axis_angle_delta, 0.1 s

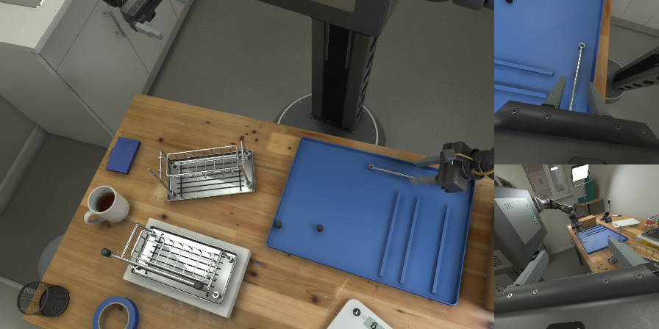R 343 -292 307, 4 100 -7, 100 -4 -3, 110. L 351 398 50, 12 -67 -74, -98 -18 0, 40. Camera 844 344 1028, -29 -32 -90, -50 86 -15

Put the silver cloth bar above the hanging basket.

right position: 0.0 0.0 0.0
left position: 0.2 -0.8 -2.2; rotation: -0.08 -0.41 0.91 0.2; gripper: 3.3
